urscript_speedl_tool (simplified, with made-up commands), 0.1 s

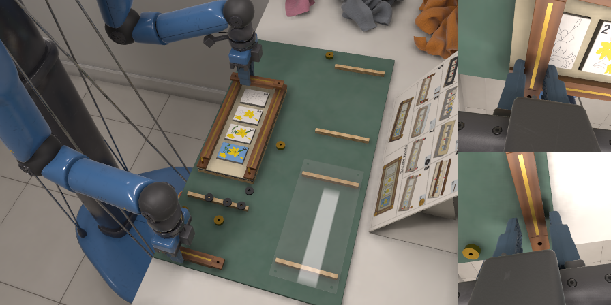R -230 1032 461, 0 100 0, -33 0 -94, 35. L -64 994 946, 1 100 0, -33 0 -94, 24. Base. Camera 1074, -9 82 57, 99 11 0

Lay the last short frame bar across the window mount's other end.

right: speedl(in_tool([-0.010, 0.000, 0.032, 0.00, 0.00, 0.00]), a=5)
right: rq_move(160)
left: speedl(in_tool([0.005, -0.070, 0.002, 0.01, -0.09, 0.00]), a=5)
left: rq_move(255)
set_base([0.000, 0.000, 0.00])
